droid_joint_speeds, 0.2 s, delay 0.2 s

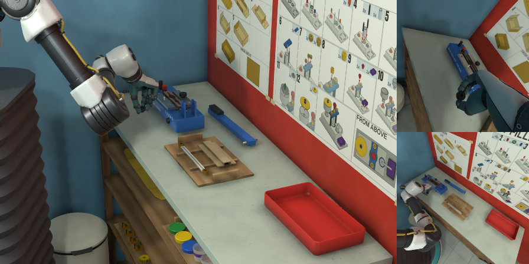R joints -19 37 120 8 -69 47, 364 -393 82, 1 0 -100, 90 -43 0, 18, tips 14 31 125, 24 64 125, 6 63 125, -10 43 56, -22 42 51. Torso joints 431. Base. Camera -1476 -768 859, 90 9 -42, 10 -99 0

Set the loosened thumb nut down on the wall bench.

[-0.01, -0.17, -0.21, -0.05, 0.24, -0.21, 0.97, 0.000, 0.000, 0.000, 0.000, 0.000, 0.000, 0.000, 0.000, 0.000, 0.000, 0.000, 0.000, 0.000, 0.000, 0.000, 0.000, 0.000, 0.000, 0.00]
